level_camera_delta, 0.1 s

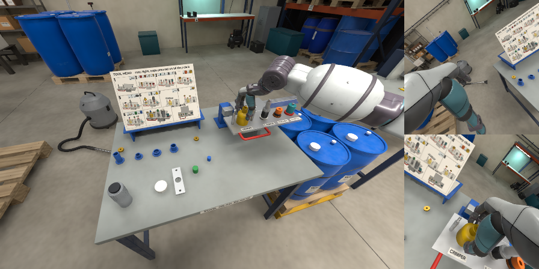R 202 427 596, 0 100 -5, -28 5 96, 50, tips 21 21 153, 34 92 154, 9 92 154. L -648 213 267, 0 100 1, 25 1 -97, 119, tips 21 14 152, 30 -130 154, 6 -130 154. Base. Head -14 44. Camera 647, 0 69 72, 100 0 0

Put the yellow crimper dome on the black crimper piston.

R502502501500500500485t502521496i498489498m499490497 L500500500t500500500 B500500500
